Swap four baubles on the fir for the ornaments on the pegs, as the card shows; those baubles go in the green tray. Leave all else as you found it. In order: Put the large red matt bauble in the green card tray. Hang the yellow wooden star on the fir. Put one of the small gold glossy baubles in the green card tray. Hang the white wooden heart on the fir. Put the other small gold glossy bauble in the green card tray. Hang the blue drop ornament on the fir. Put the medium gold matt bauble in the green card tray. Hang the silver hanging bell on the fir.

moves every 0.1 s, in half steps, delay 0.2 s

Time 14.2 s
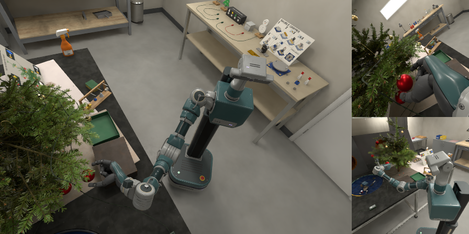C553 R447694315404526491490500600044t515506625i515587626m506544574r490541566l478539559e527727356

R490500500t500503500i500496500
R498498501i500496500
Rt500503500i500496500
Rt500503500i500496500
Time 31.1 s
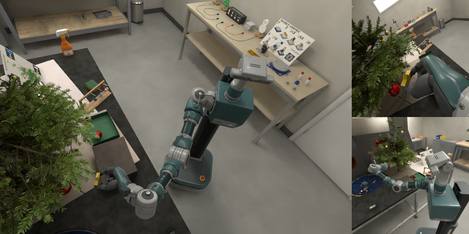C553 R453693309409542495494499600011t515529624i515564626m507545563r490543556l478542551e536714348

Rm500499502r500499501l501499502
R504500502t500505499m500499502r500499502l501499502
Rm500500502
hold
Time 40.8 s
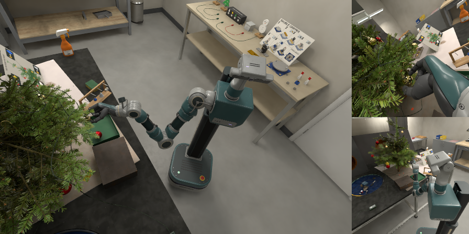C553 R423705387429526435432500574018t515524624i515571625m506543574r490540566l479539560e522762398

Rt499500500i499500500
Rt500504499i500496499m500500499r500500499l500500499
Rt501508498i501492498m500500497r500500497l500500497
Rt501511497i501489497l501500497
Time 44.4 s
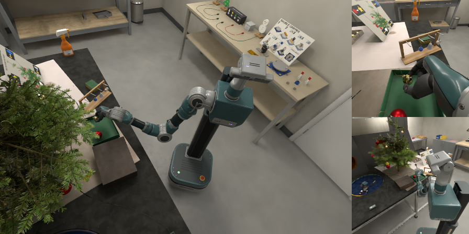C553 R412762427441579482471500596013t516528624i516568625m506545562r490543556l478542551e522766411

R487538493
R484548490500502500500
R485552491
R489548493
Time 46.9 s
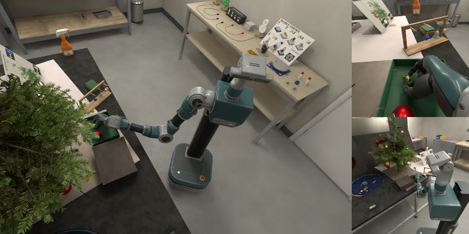C553 R408778424441579483472500596018t516525624i516571625m506545562r490543556l478542551e524767411

Rm500499507r500499504l500498505
R504490502i500501500m500500506r500500502l500499503
R508476504r500500502l500500503
R512456509l501500502e492498506
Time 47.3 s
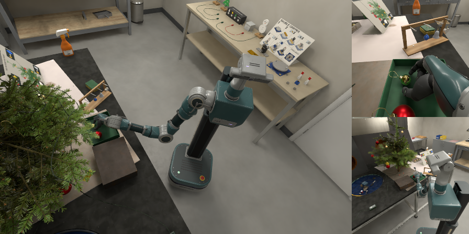C553 R408778424441579482472500596023t515520624i515573625m506543570r490541561l478540555e524767411

R516438513r500500502e488496507
R524430527500504503500t500497500i499503500r500500502l500500501e489498506
R532430546499510508500m500500501r500500502l500500501e501502507
R539446569501516514500i500502500r500500502e514508514
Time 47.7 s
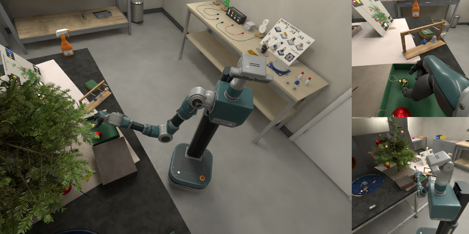C553 R409772425441579483472500596024t515519624i515574625m506543574r490541563l479540558e523767411

R541468587502522519500e526516520
R543488596502524522500e536520523
R541494597502526522500e537518524
R543494596502526522500
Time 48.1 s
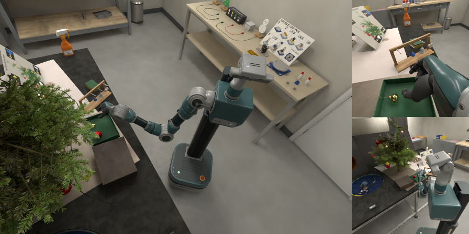C553 R416760438433573489482498598028t515517624i515577625m506543574r490541566l478539559e526768414

R543494596502526522500
R543496596502526522500
R541496597503526523500e526510520
R540496596503526523500e522510521
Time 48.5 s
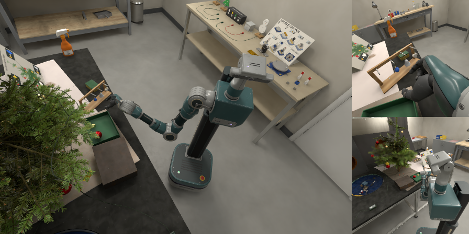C553 R423758456423564501498496600028t515517624i515577625m506543574r490541566l479540559e534772418

R540496596503526523500e516506518
R528502585502526522500e505502506
R510514568502526522500e492498496
R494522548500524520500e479494489
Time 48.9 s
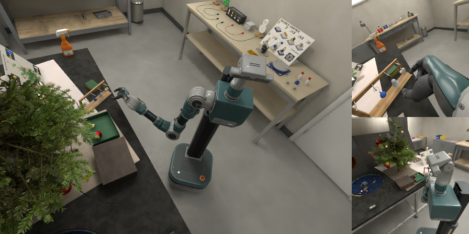C553 R432757479415549519519495598028t515517624i515577625m506543574r490541566l479540559e539774422

R482528532502522519500
R479526519501518514500
R481522508501512512500
R490512503501508507500
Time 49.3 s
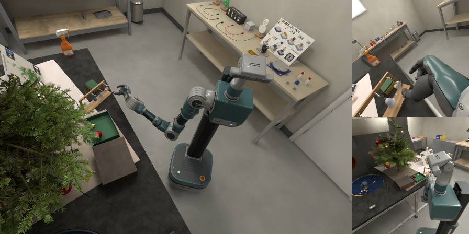C553 R431760491413536533535499594028t515517624i515577625m506543574r490541566l479540559e536773420

R496504501
hold
hold
hold
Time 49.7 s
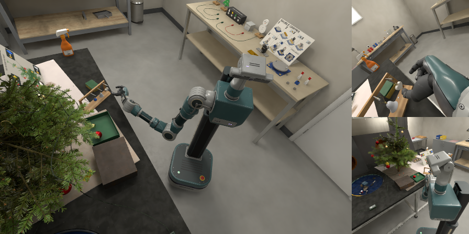C553 R428763493413531539541500591028t515517624i515577625m506543574r490541566l479540559e533772418

hold
hold
R503500500
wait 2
R488506504
R473514511
R460522517
R455524520
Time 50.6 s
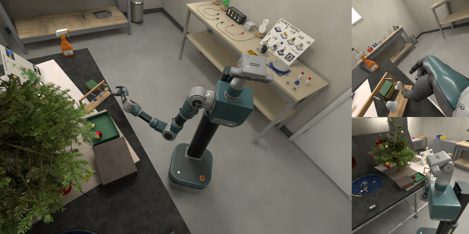C553 R427764493413531539541500591028t515517624i515577625m506543574r490541566l479540559e532772419

R458520518
R467514516t500503500i500497500
R476510511t500505500i500495500
R482506509t500505500
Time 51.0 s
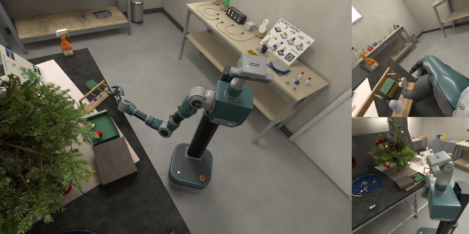C553 R419768496413531539541500591028t515517624i515577625m506543574r490541566l479540559e525769423

R489502506t500504500i500495500
R497500502t500503500i500495500
Rt500503500i500495500
Rt500503500i500495500
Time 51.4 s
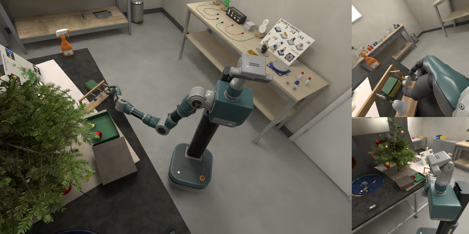C553 R414771499413531539541500591021t515522624i515572625m506543574r490541566l479540559e521767426

Rt500504500i500495500
Rt500504500i500498500
R502498499t500503499i500496499m500500499
Rt501507499i501492498m500500497r500500497l500500498
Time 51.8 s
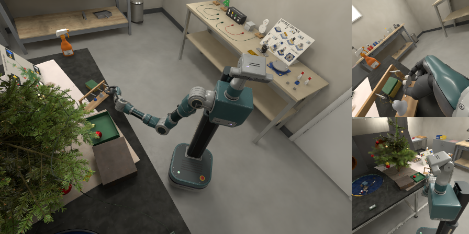C553 R414771499413531539541500591015t515525624i515567626m506543574r490541566l479540559e521767426

Rt501507498l501500497
Rt501508498i501492498m500500497r500500497
Rt500501500i500499500m500500497r500500497l501501498
Rt499498502i499501502m500500503r500500503l500499503
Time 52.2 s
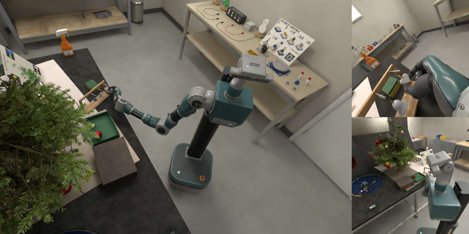C553 R414771499413531539541500591009t516529624i516562625m507543572r490541564l478540558e521767426

Rt499499502i499501502
Rt499502501i500498501
Rt500505500i501494500l500500501
Rt500506500i501494500
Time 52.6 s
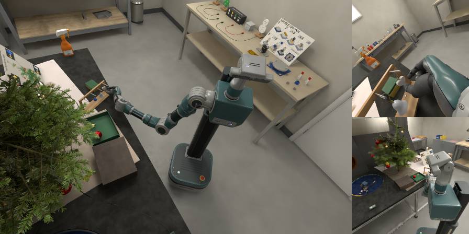C553 R414771499413531539541500591006t515531624i516560625m507543572r490540564l479539558e521767426

Rt500505500i501494500
Rt500505500
Rt500505500
Rt500505500i500498500
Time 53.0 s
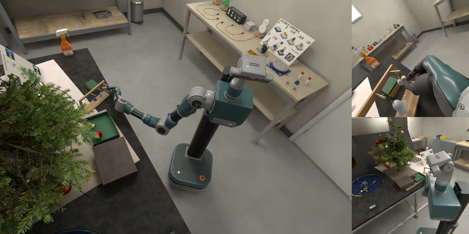C553 R414771499413531539541500591000t515537625i517553626m507543574r490540566l479539560e521767426

Rt500504498i500494498
Rt501509497i502490497m500500498r500500498l500501498
Rt501505498i501496498m500500497r500500497l501500497
Rt500505499i500498499l500500498
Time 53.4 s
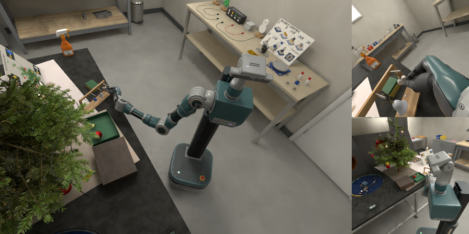C553 R414771499413531539541500591000t515540625i517551626m507543574r490540566l479539560e521767426

Rt500505498i500496498m500500498r500500498l500501498
R502498499500502500500m500500498r500501498
R500498500500506500500i501495499m500501498
R497498500l500500499
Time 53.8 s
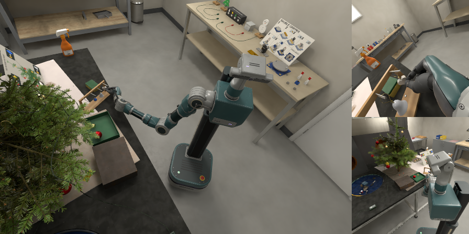C553 R414771499413531539541500591000t515540625i517552625m507543571r490540563l479539557e521767426

Rm500500499
hold
Rm500500499r500500499
R500498500500502500500i501496499
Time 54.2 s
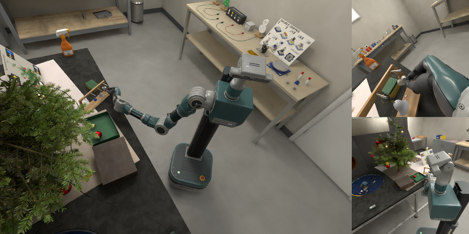C553 R413771499415531541544500590000t515540624i517551626m507544569r490541561l478540555e520766425

R497498500500508500500
R496498501500512500500t501504499
R496498501500512500500i500497499
R496498501500512500500
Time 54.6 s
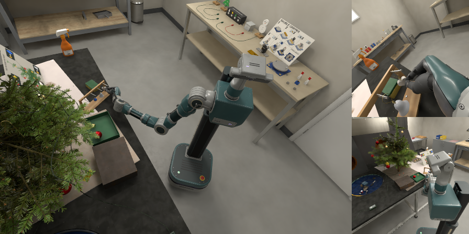C553 R413770499416531543546500589000t515540624i517551626m507544568r490541561l478540555e519766425

R496498501500512500500t500504498
R496498501501514502500
R496496501501514502500
R499496498500510500500
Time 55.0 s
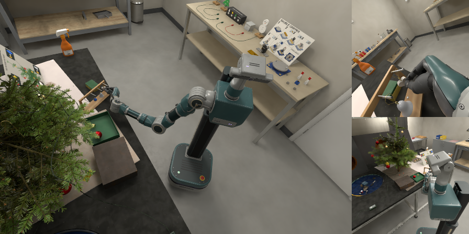C553 R412771500420531551553500585000t515539624i517550625m507544568r490541560l478540555e514763425

R505498496
R509498495
R511498494i501498499
R509498495t500502499i500501500m500500501
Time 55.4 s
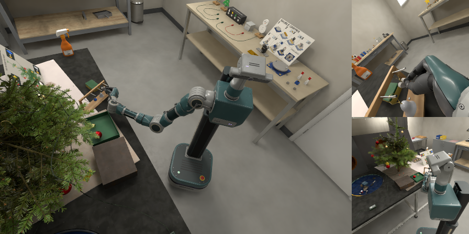C553 R411770500423531556559500581000t515539624i517550625m507544568r490541560l478540555e511761425

Rt500492500i499512502m500500503r500500502l501500502
Rt500482500i498522502m500500505r500498503l501499504
Rt500480500i498525501m500500505r500498504
Rt500487500i498519499l500500502
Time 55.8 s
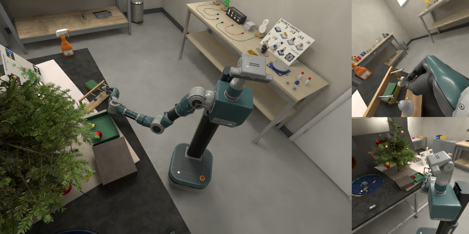C553 R412770499423531556559500581000t515537624i517551625m507544569r490541561l479540556e512762424

Ri499508498l500500501
Rr500501501
hold
Rt500501500i500499500
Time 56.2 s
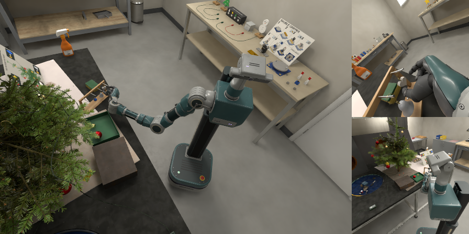C553 R412770499423531556559500581026t514519624i515576627m507544574r491539565l479539559e512762424

hold
Ri500499500
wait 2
R497498502
R491496505499502498500
R488496507
R487496506496502498500t500502500i500497500
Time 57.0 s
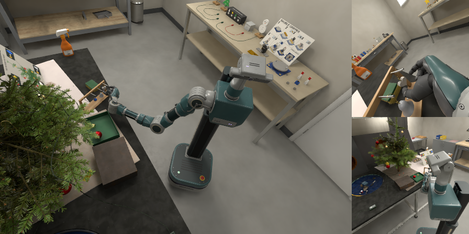C553 R412770499423531556559500581026t515519624i515575625m507544574r491540566l479539559e512762424

R489496506496502498500t500504500i500495500
R491496505i500495500
R495496504499502498500t500504500i500495500
Ri500495500
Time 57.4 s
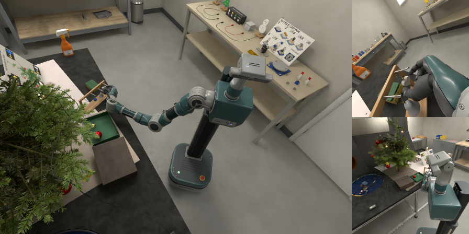C553 R409770500425533557560501580022t515520624i515572625m507544574r491540566l479539559e508759426

Rt500503500i500495500
Rt500503500i500495500
Rt500499500i500499499
Rt501504499i501495498m500500499
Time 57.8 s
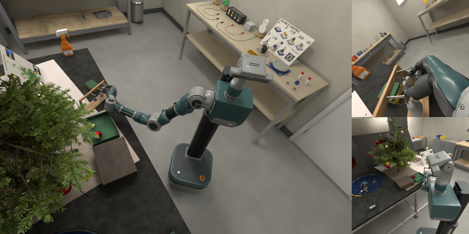C553 R408769501425534557561500579016t515524624i515566626m507544574r491540566l479539559e507758426

Rt501508499i501492498m500500497r499500498l500500498
Rt501509498i501492498r500500497
Rt499501501i499501502m499500501r500500501l500500501
Rt499500501i499502502
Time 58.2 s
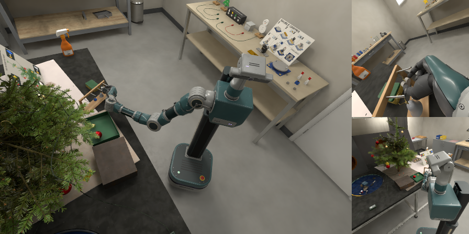C553 R408769501425534557561500579009t515528623i516560624m507544573r490540565l479539559e507758426

Ri500500502
Rt500504500i501495500m500500501
Rt500504500i501494500
Rt500504501i500494500
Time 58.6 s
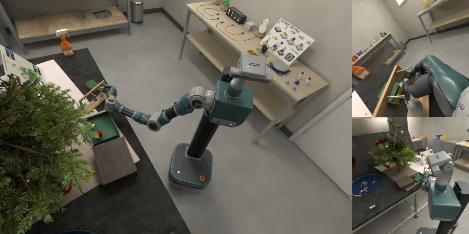C553 R408769501425534557561500579006t515531624i516560626m506544574r490540566l479539560e507758426

Rt500504500i500495499
Rt500505500
R504500499t500505500
R506500498499498498500t500505500
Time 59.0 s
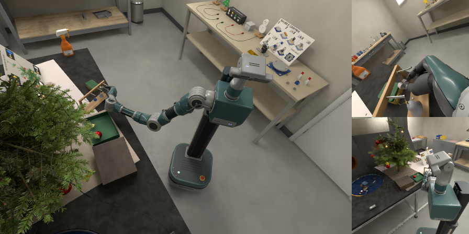C553 R408769501425534557561500579000t515535625i516554626m506544574r490540566l479539560e507758426

R508498497t500505500i500499500
R509498498499498498500t500505498i500496499l500500499
R510500497500498497500t501509497i502491497m500500497r500500498l500500497
R510500497t501512495i502487495r500500497l501500497
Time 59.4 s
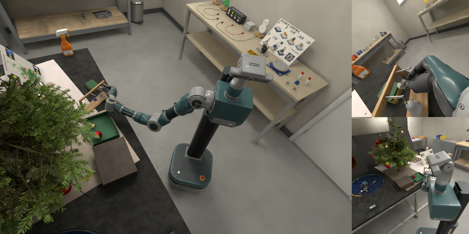C553 R409770501425535556560501580000t515539625i517552625m506544574r490540566l479539560e508758425

R508500497499498498500m500500497r500500497l501501497
Rm500500497r500500497l501501497
Rm500500497r500500497
Rm500500497r500500497l500500498
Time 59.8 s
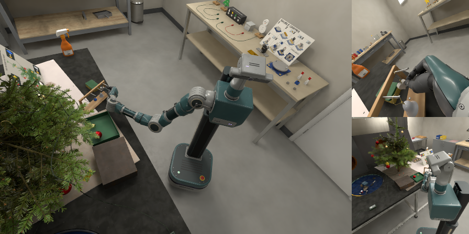C553 R410770500425536555559500581000t515541624i517551625m506544571r490540563l479539557e509759425

R503498500t501507498i501493498m500500497r500500497l500500498
R504498502t501503499i501496499m500500497
R507498502i501496499r499501499l500501499
R508498504m501500500r499502500l500501501
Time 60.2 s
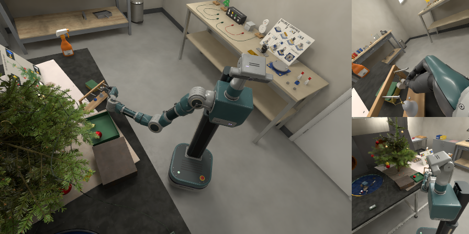C553 R410770500425537555559500581000t515541624i517551626m506544567r491540560l479540554e509760424

R508498504499500498500m500500502r500501501l500500501
R508498504m500500502
Rr500500501l500499501
hold
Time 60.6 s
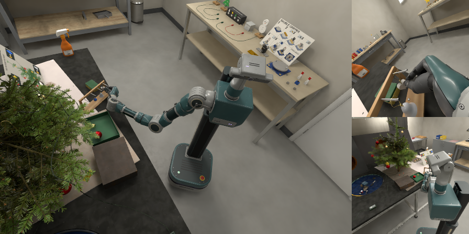C553 R411770501425537555559500581000t515539624i517551625m507544566r490541559l479541554e510760424

R504498499
R506498498
R508500494i501497499
R509498493
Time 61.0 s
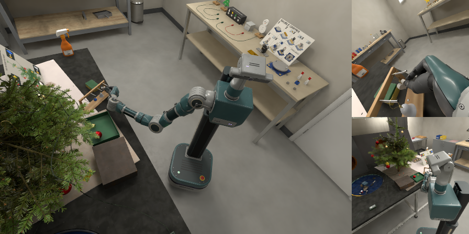C553 R412770501425537555559500581000t515540624i517551625m506544568r490541560l478540554e510760424

R507498489t500504498
R503496488t500503499i500500499m500500501r500500501l501500501
R500498490t500500499i500504501m500500502r500500502
Rt500490500i498517503m500500504l500500502
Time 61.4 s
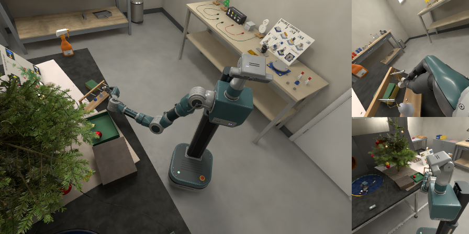C553 R413770500425537555559500581000t515539624i518550625m506544568r490541560l478540554e511761423

Rt500480500i498522502m500500505r500500502l500499503
Rt500480500i498521500m500500504r500500502
Ri498518499r500500502l501499502
Rt500496499i499509498m500500501r500500502l500500502
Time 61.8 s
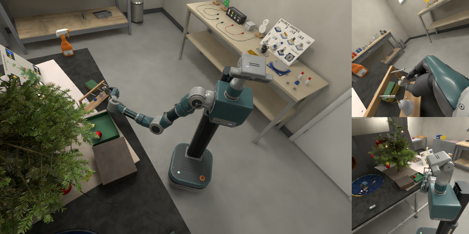C553 R413770498425537555559500581009t515529624i517562628m506544572r490541562l478540557e511761422

Rt500499500i499503499
Ri500499499r500499501
Rr500499501
Rt500501500i500499500
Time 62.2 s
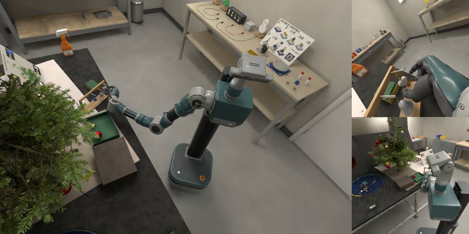C553 R413770498425537555559500581028t515517624i515577626m506544574r490541565l479539559e511761422

hold
Ri500499500
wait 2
R511498507
R518498514
R523498520
R523496523
R520496525
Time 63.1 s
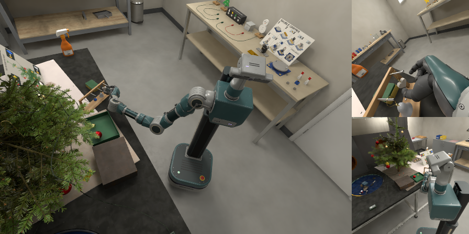C553 R414770499425537555559500581027t515518624i515576626m506544574r490540566l478539560e512762423

R516498523
R509500518
R504498515
R499498508
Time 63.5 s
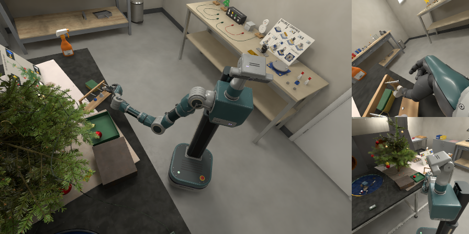C553 R417769504425537555559500581027t515518624i515576626m506544574r490540566l478539560e514763424

R497498505
R497498502
R497498502
R497498502
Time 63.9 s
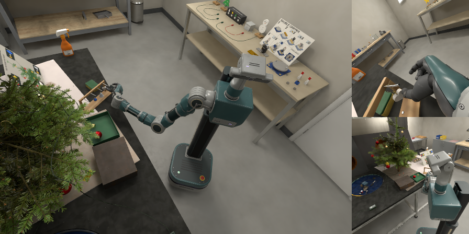C553 R418770507425538555559500581027t515518624i515576626m506544574r490540566l478539560e514763425

R497498502
hold
hold
R505498496
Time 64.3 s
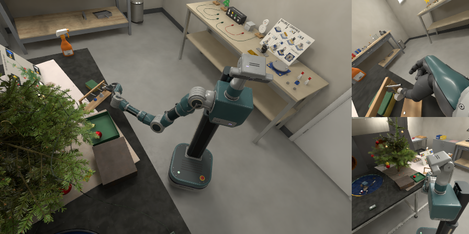C553 R416769507425537555559500581027t515518624i515576626m506544574r490540566l478539560e513762426

R508498494
R506498488
R502498483
R495498478
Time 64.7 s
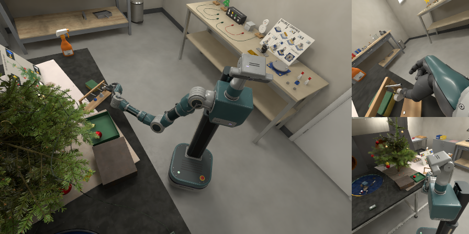C553 R417769507425537555559500581027t515518624i515576626m506544574r490540566l478539560e513762426

R490500477
R487500477
R487498477
R487498477
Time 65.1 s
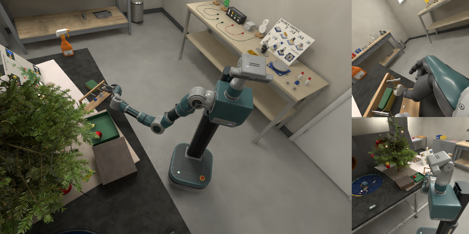C553 R416769503425537555559500581027t515518624i515576626m506544574r490540566l478539560e513762424

R490498480
R496500488
hold
hold
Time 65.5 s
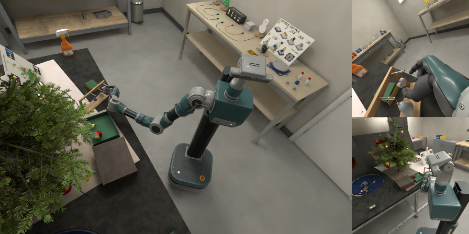C553 R413769498425537555559500581027t515518624i515576626m506544574r490540566l478539560e511761422

hold
R497498502500504500500t500501500i500498500
R492498503500510500500t501506500i501493499m500500499r500500499l501500499
R488496504500512500500t500501500i500498500m500500501r500500501l501500500
R489498506500510500500t500505499i500495499m500500499r500500499l500500499
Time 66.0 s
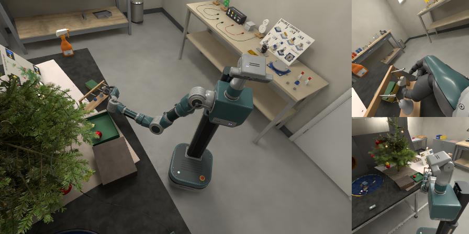C553 R412770498426537555560500580027t515518624i515575626m506544574r490540566l478539560e511761422

R489496509500508500500t500499500i499502500m500500501r500500501l500500501
R490498510
R492496509
R493498508
